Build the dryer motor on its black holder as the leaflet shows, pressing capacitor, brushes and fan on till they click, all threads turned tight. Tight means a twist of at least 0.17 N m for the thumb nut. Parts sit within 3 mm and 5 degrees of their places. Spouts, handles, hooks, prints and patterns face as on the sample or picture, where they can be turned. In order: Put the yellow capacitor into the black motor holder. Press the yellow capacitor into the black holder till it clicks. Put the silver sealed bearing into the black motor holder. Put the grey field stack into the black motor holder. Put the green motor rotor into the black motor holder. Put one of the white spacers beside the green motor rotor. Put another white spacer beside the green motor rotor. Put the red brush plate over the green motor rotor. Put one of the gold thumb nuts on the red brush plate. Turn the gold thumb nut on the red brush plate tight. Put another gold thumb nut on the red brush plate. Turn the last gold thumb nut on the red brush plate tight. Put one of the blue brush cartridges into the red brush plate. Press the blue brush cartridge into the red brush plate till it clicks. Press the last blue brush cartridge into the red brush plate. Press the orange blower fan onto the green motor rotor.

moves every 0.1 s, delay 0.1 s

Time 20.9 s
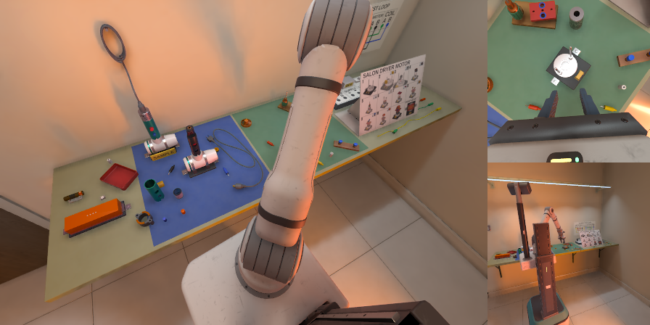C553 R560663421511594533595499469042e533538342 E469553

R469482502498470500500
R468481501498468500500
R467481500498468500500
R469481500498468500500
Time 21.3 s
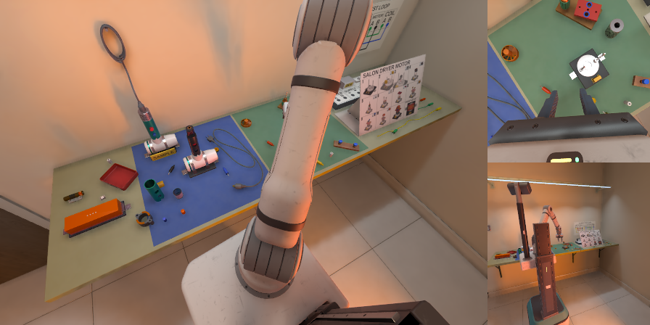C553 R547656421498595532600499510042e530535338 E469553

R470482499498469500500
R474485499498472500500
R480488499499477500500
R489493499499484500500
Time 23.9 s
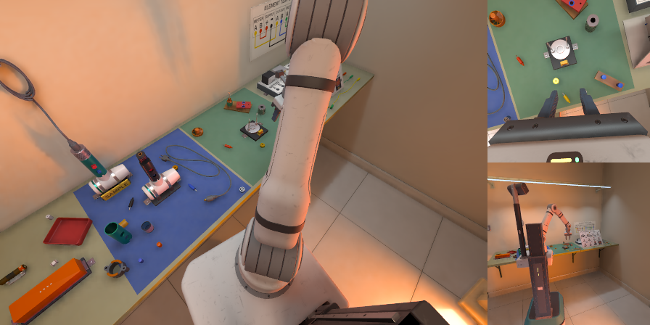C553 R534647421483596524581499559042e529533337 E469553

R501502502 B500491388
B500490383
B502486383
B502487383
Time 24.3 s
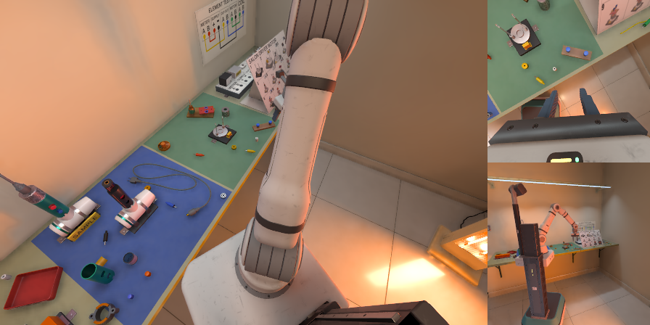C553 R535647421484596524581499559042e529533338 E469553

B501488380
B504483383
B506482393
B501488402
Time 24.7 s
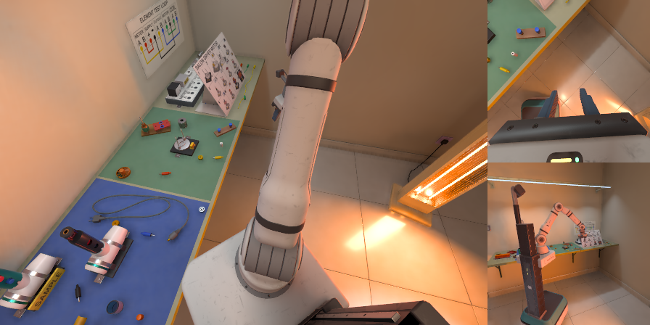C553 R534649420483596524581500559042e528534334 E469553

B503484399
B506478413
B502484424
R495495494 B499485419
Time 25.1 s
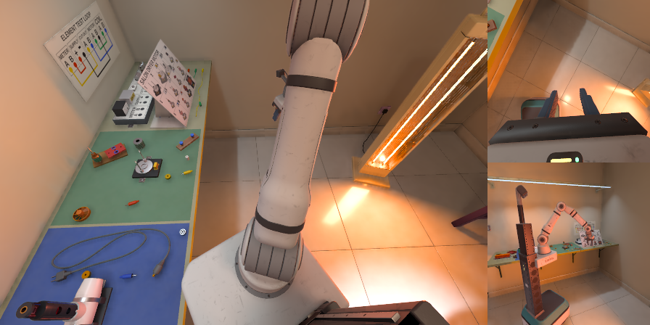C553 R534650419483596523581500559042e528534333 E469553

B500480423
B498481421
B498482418
B501477428
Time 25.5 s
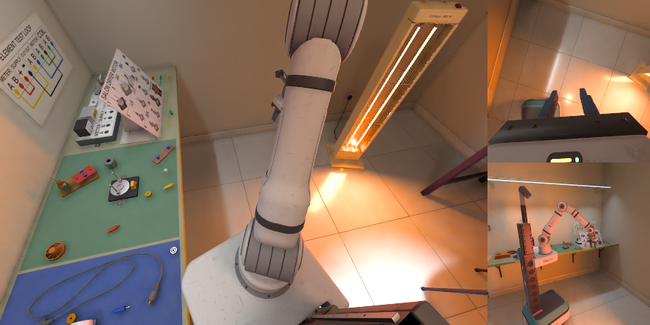C553 R534648421483596524581499559042e529533337 E469553

B501476442
B497479453
R498496495 B497478456
B497475463
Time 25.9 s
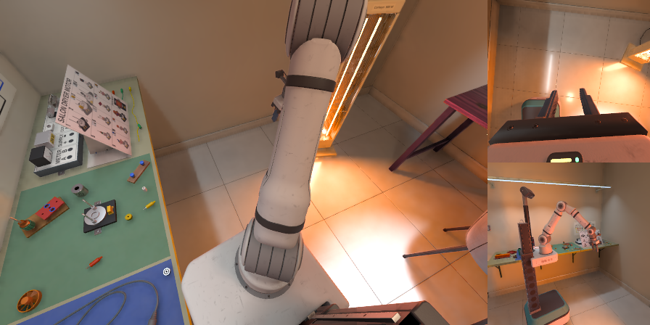C553 R535647421483596524581499559042e528533338 E469553

R500503503 B496476464
B496475470
B496474479
R500502502500499500500
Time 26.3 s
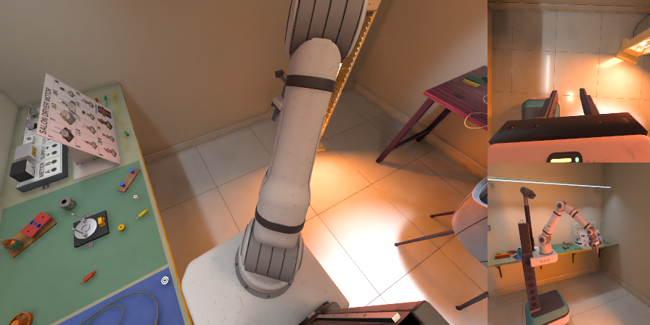C553 R534647421483596524581499559042e527533337 E469553

B499474489
B503473492
B507473498
B511474506
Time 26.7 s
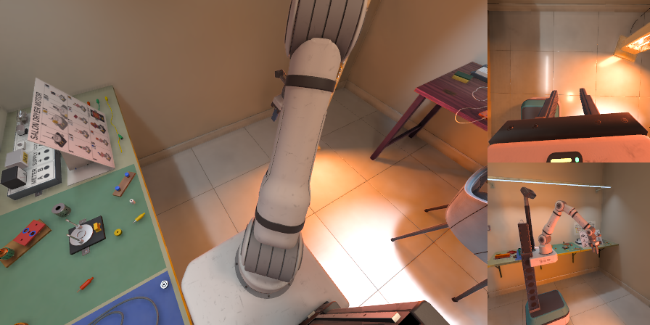C553 R534648421483596524580499559042e527533337 E469553

R499499499 B515474513
B519474516
B522474517
R499500500 B525475517
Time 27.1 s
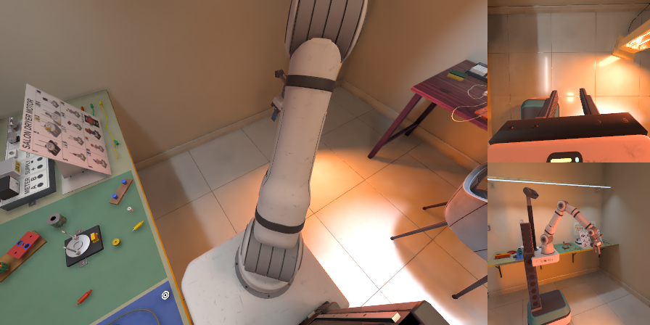C553 R534648421483596524580499559042e526533338 E469553

B529475518
B533476518
B536476518
B539477518
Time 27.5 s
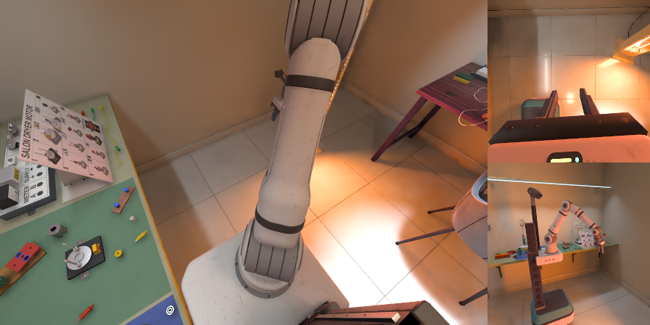C553 R534648421483596524580499559042e526533338 E469553

B542477518
B545478518
B547478518
B549479518
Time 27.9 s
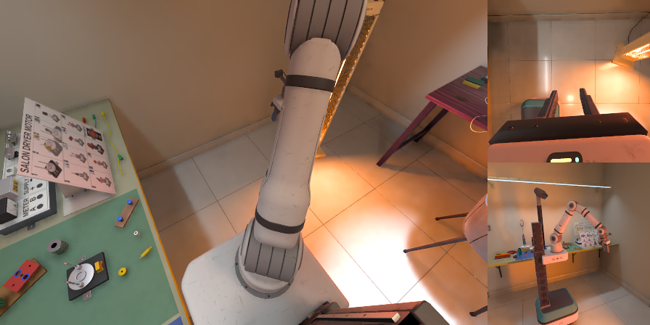C553 R534648421483596524580499559042e526533339 E469553

B551480518
B554480518
B556481518
B557482518
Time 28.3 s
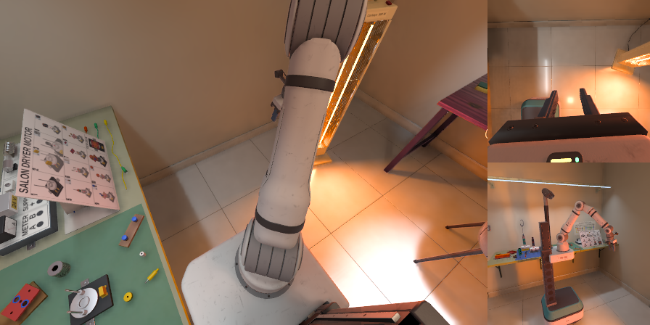C553 R534648421483596524580499559042e525533339 E469553

B558483518
B559483518
B560484519
B560485519
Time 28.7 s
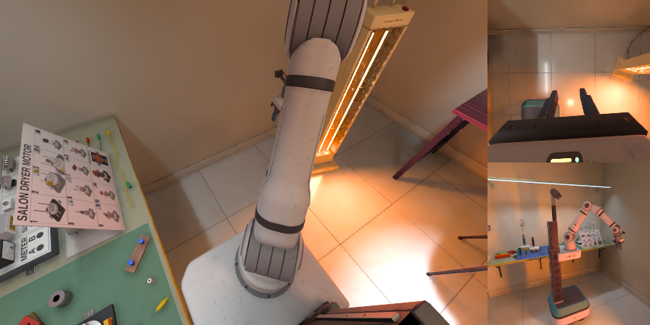C553 R534648421483596524580499559042e525533339 E469553

B560486519
B561486518
B561487518
B560488518
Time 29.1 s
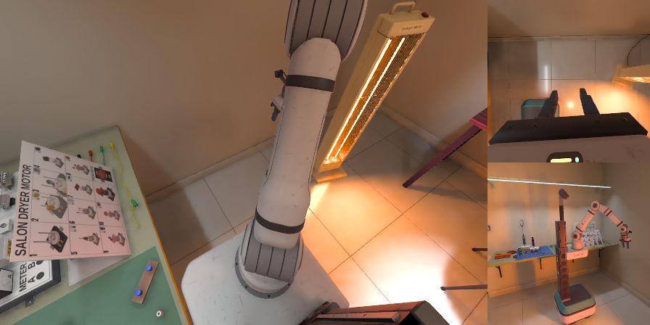C553 R534648421483596524580499559042e525533339 E469553

B559489519
B559489519
B558490519
B557491519
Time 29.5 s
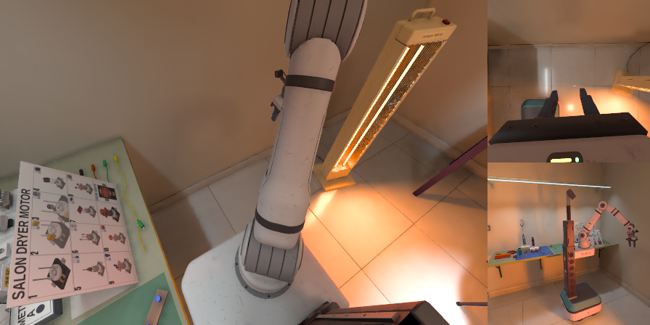C553 R534648421483596524580499559042e526533339 E469553

B555492519
B554492519
B552493519
B549494518
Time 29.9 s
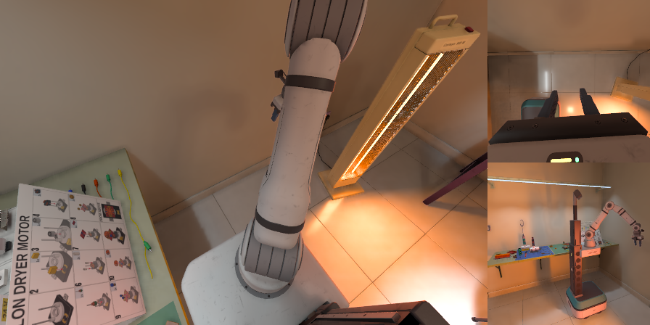C553 R534648421483596524580499559042e526533339 E469553

B547494518
B544495518
B542495518
B539496518
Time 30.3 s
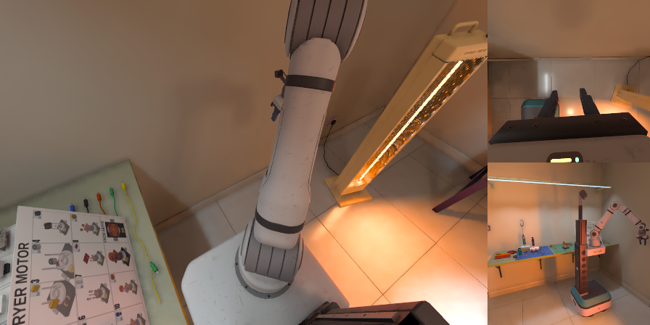C553 R534648421483596524580499559042e526533338 E469553

B536496518
B533497518
B530497518
B527497518
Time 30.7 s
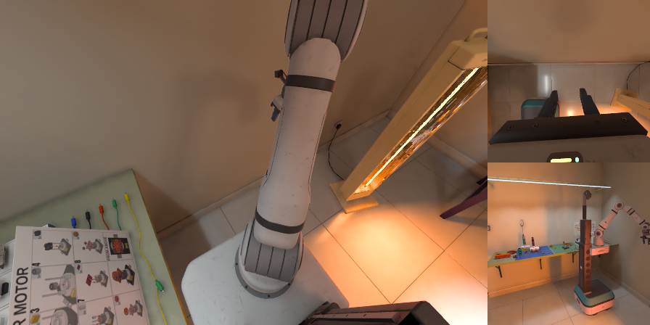C553 R534648421483596524580499559042e526533338 E469553

B523497518
B519498518
B516498518
B512498516
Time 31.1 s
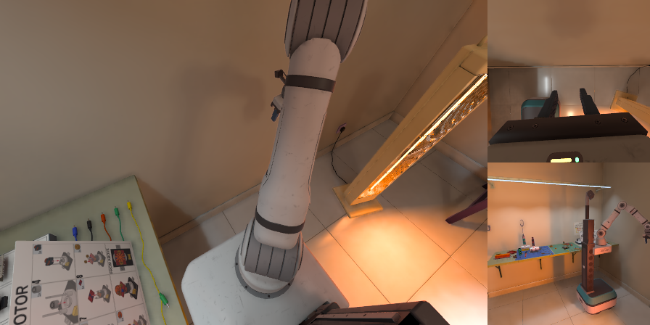C553 R534648421483596524580499559042e527533337 E469553

B508499514
B504499512
hold
hold
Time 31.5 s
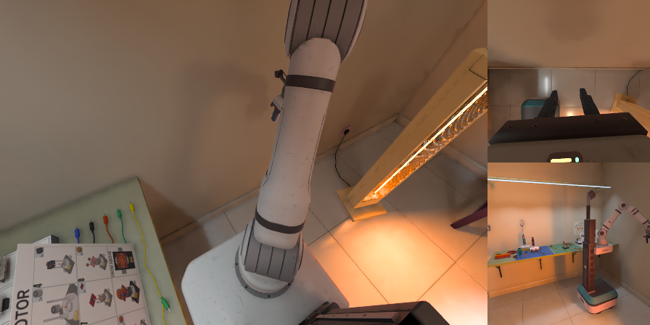C553 R534648421483596524580499559042e527533337 E469553

hold
hold
hold
hold
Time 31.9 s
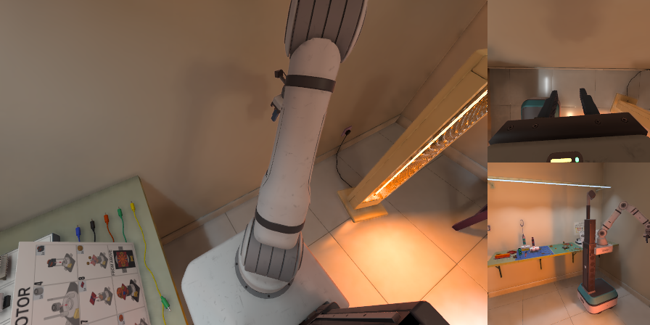C553 R534648421483596524580499559042e527533337 E469553

B500500500 E501500
E513500
E534500
E564500
E594500
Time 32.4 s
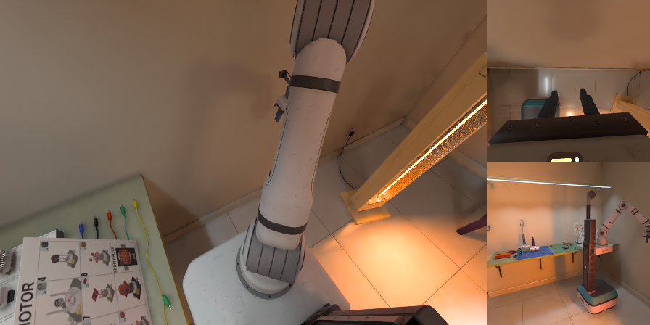C553 R546648418485596525584499554042e534533335 E473553

E623500
E647500
E665500
E676500
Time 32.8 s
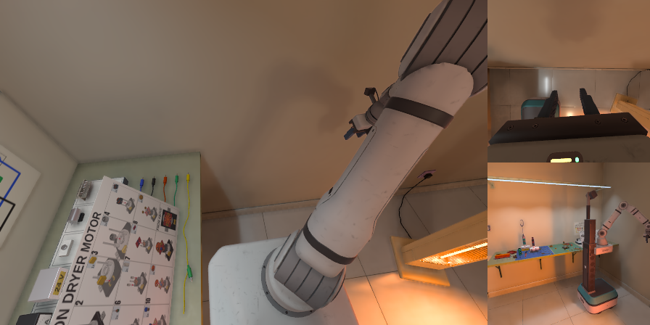C553 R627648375498596529600499508042e577533307 E501553

E679500
E675500
E663500
E644500
